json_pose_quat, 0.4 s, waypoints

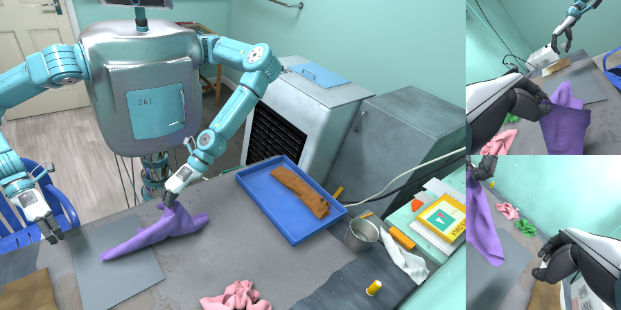R 365 -388 144, 32 14 -94, 93 16 34, 25, tips 15 27 124, 21 67 125, 4 67 125. L 418 -78 165, -11 -20 -97, -42 90 -14, 0, tips 17 -44 122, 23 -57 126, 4 -52 124. Base. Camera 945 -253 814, -62 46 -64, 53 84 9
{"right": {"position": [0.365, -0.388, 0.144], "rotation": [0.080, 0.630, 0.756, 0.158], "gripper": 0.025, "thumb": [0.015, 0.027, 0.124], "index": [0.021, 0.067, 0.125], "middle": [0.004, 0.067, 0.125]}, "left": {"position": [0.418, -0.078, 0.165], "rotation": [0.074, 0.210, -0.971, 0.089], "gripper": 0.000, "thumb": [0.017, -0.044, 0.122], "index": [0.023, -0.057, 0.126], "middle": [0.004, -0.052, 0.124]}, "base": [0.000, 0.000, 0.000]}

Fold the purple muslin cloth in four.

{"right": {"gripper": 0.026}, "left": {"position": [0.439, -0.062, 0.235], "rotation": [0.113, 0.307, -0.933, 0.149], "thumb": [0.018, -0.060, 0.115], "index": [0.020, -0.040, 0.119], "middle": [0.005, -0.047, 0.122]}}
